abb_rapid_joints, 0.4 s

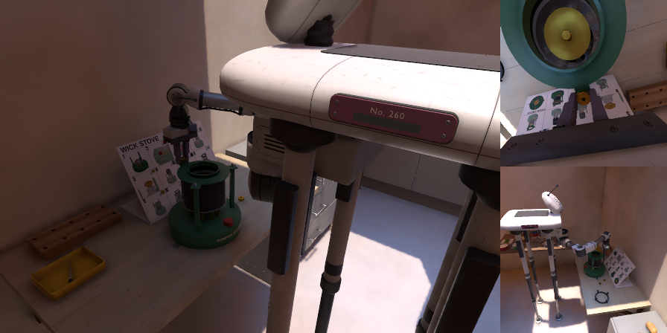R joints 71 97 -80 108 -81 97 -139, 693 -133 243, 1 0 -100, 6 100 0, 23. Torso joints 687. Base. Camera -98 585 725, 52 -74 -44, -81 -58 3
MoveAbsJ [70.9,96.8,-80.3,107.9,-80.7,96.7,-138.6], vmax, fine, tool0;
g_MoveTo 23.0;
Set_torso [687.3];
Set_base [0.0,0.0,0.0];

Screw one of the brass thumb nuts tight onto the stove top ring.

MoveAbsJ [71.2,100.4,-82.9,107.8,-78.3,93.5,-82.4], vmax, fine, tool0;
g_MoveTo 0.0;
Set_base [0.1,0.0,0.0];
